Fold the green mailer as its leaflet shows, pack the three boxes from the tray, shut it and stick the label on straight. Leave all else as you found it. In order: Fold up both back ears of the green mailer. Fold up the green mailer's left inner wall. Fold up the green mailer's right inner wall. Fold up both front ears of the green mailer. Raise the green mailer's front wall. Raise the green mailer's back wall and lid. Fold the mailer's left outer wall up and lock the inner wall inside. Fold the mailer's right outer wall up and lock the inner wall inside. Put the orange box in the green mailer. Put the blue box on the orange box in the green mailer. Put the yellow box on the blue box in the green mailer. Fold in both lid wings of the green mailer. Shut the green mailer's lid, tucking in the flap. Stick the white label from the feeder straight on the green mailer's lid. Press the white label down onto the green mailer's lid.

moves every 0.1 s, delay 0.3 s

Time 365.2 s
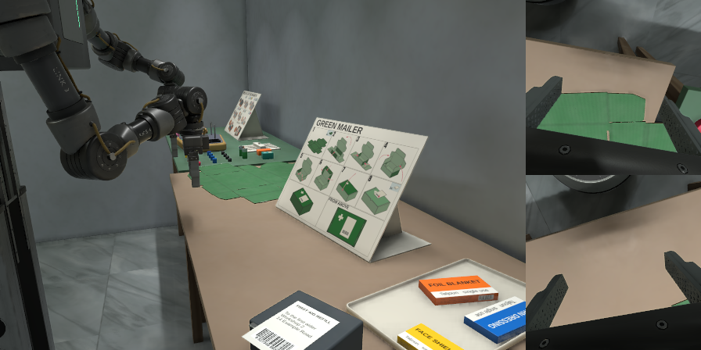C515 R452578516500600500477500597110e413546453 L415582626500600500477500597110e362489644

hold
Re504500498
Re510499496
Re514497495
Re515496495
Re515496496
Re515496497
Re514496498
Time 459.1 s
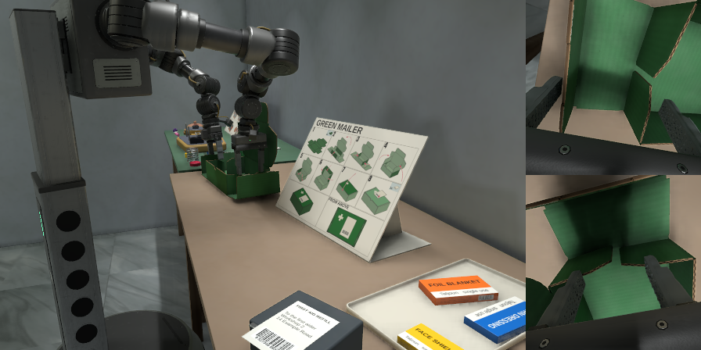C515 R488590580500600501409501458068e513495531 L453596642511598484540481410110e406494687

L502519499505500504500
L502516498503499503500
L503509495
L504503492
L504501493500501500500
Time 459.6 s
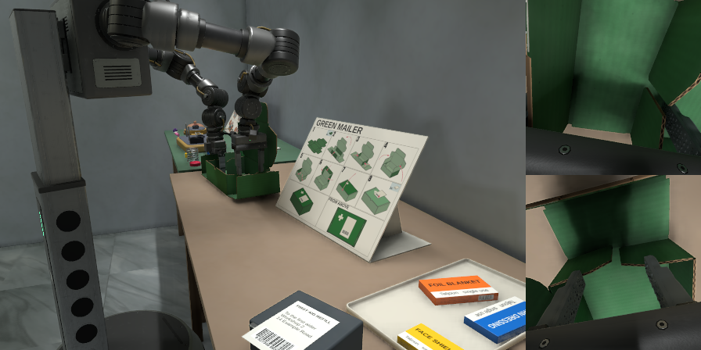C515 R488590580500600501409500458068e513495531 L453607641502600495541495409110e416501677

hold
L503495497496501499500
L503489497493501497500
L503484496491500495500
L504482496490500495500
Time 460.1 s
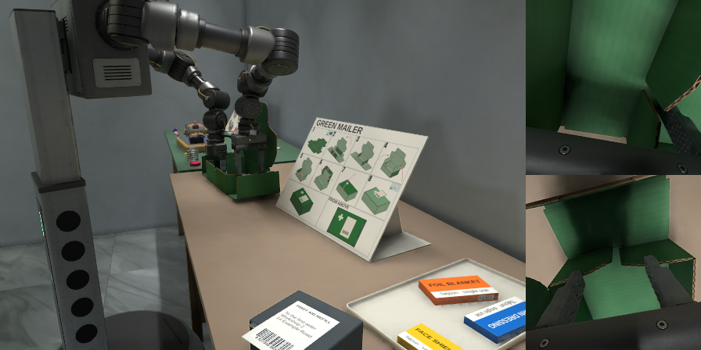C515 R488590580500600501409500459068e513495531 L454607639502600495541495409110e417501676

L505481495490500495500
L505480494490500495500
L505479492491501494500
L506479490493501493496
L507479487494501493500e489492510
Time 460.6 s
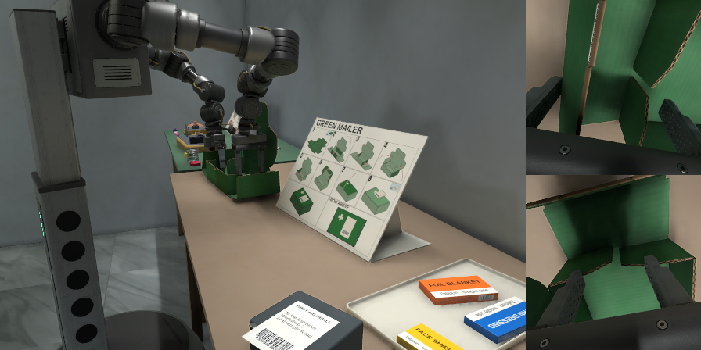C515 R488590580500600500409500459068e513495531 L454598638510597480540477411110e408498686

L508481485494500492491e491493508
L509484483495500492500e493496506
L509487482497501492493e496500503
L509490480498501492500
L509493481498501492500
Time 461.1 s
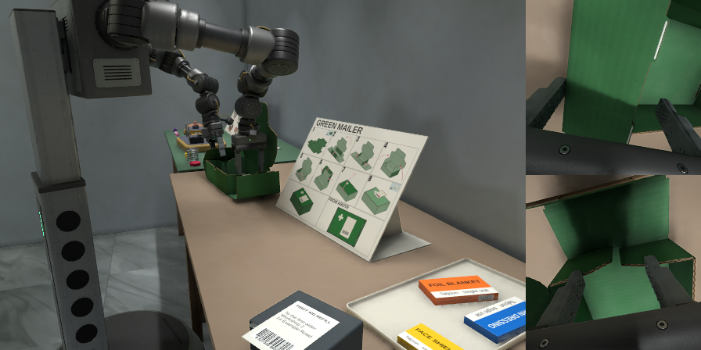C515 R488590580500600501409500459068e513495531 L457588632522593470536464414101e402494690

L506496487
L503499495499500498500
hold
L501501501
hold
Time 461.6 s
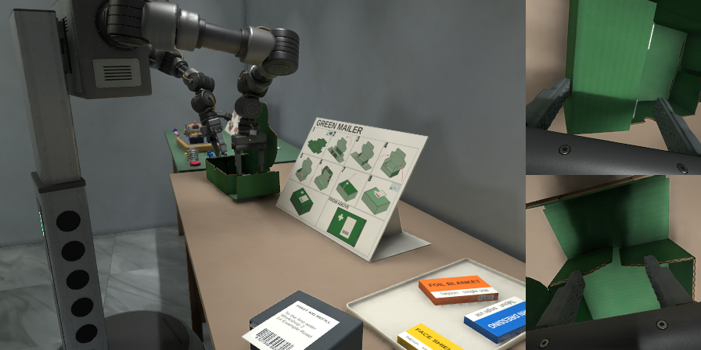C515 R488590580500600501409500459068e513495531 L460584624532589468530459414094e402496690

hold
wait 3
L501503503499501500491
L500504505498501499483
L500503506497501499500
L500503505497501499483
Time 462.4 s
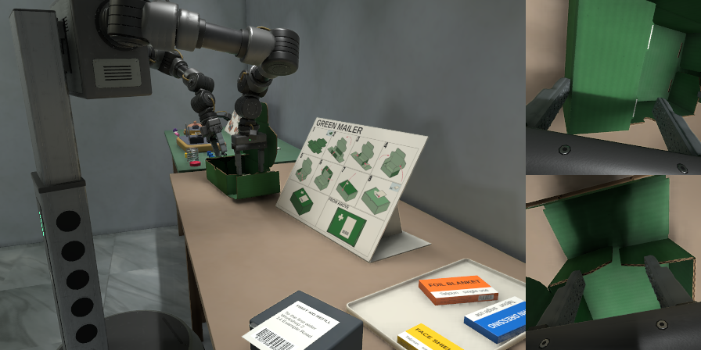C515 R488590580500600501409500459068e513495531 L460584624532589468530458414094e401496690

L500503506497500499500
L500504506498500499487
L499504506
L499505506501500499490
L500505506502500500500
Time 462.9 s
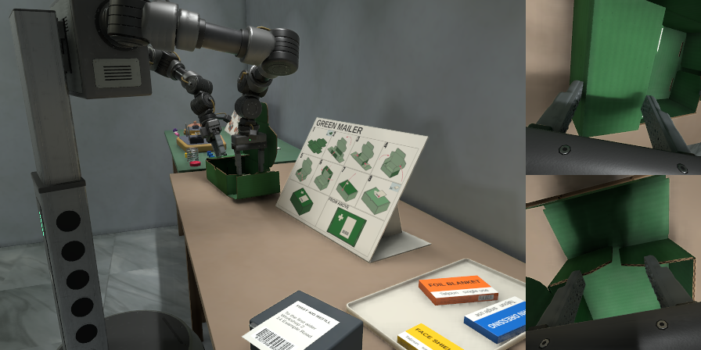C515 R488590580500600501409500459068e513495531 L459586628533587463529454416060e396498693

L501505504503499501495
L504505502506499502500
L505507501510498503500
L506508501513497504500
L507508501515497505500
